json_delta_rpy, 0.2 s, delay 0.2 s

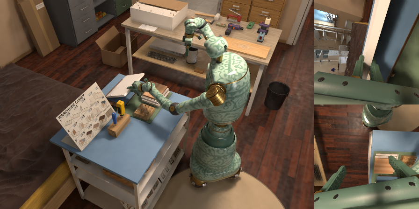R 339 -235 413, 0 0 -100, 0 100 0, 110. L 760 -23 127, 87 -23 -44, -42 12 -90, 16. Base. Camera 172 1575 1562, 16 -71 -69, -98 -22 0

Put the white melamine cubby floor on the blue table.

{"left": {"position": {"x": -2.6, "y": 0.8, "z": 20.7}, "grip": 0.00}}
